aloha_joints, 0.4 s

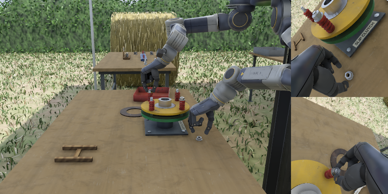R joints 16 82 -100 94 47 -94 111, 502 -58 151, 0 0 -100, 87 -50 0, 4, tips 10 33 124, 16 60 125, 6 45 63, -10 43 57, -22 42 51. L joints 75 58 -138 125 2 -58 64, 324 130 40, -1 0 -100, -94 34 1, 20, tips 15 -22 124, 15 -72 125, 6 -43 74, -10 -40 66, -22 -39 59. Torso joints 641. Base. Camera 552 992 424, -3 -96 -28, -100 3 -1
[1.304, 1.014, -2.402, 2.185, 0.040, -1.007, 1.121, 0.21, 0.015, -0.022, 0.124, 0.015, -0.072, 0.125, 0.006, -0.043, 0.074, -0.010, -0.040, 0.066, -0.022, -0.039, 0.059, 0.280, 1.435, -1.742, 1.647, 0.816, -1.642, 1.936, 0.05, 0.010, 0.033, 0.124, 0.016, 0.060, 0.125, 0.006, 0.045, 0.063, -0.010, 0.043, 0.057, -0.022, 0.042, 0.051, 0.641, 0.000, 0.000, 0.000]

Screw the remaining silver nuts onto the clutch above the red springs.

[1.304, 1.016, -2.400, 2.184, 0.044, -1.004, 1.120, 0.21, 0.015, -0.022, 0.124, 0.015, -0.071, 0.125, 0.006, -0.044, 0.074, -0.010, -0.040, 0.066, -0.021, -0.039, 0.059, 0.247, 1.426, -1.728, 1.611, 0.829, -1.685, 1.975, 0.00, 0.020, 0.050, 0.119, 0.018, 0.046, 0.121, 0.006, 0.045, 0.063, -0.010, 0.043, 0.056, -0.022, 0.042, 0.050, 0.641, 0.000, 0.000, 0.000]
